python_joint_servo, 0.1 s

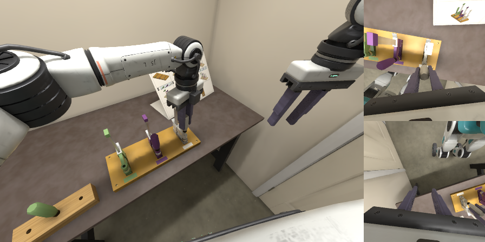R joints 112 80 -86 119 -74 110 -130, 339 -370 1068, 0 0 -100, 15 99 0, 50. L joints 100 -10 -97 59 -77 88 106, 474 -106 974, 0 0 -100, 61 -79 0, 27. Torso joints 366. Base. Camera 148 -18 1336, 68 -15 -72, -22 -97 0
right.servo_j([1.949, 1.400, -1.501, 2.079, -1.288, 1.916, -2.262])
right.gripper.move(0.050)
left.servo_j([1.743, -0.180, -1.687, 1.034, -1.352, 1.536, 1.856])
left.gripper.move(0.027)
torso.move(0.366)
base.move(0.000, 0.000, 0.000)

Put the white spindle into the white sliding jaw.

right.servo_j([1.948, 1.400, -1.501, 2.077, -1.288, 1.917, -2.263])
left.servo_j([1.738, -0.186, -1.685, 1.018, -1.349, 1.543, 1.821])
left.gripper.move(0.000)
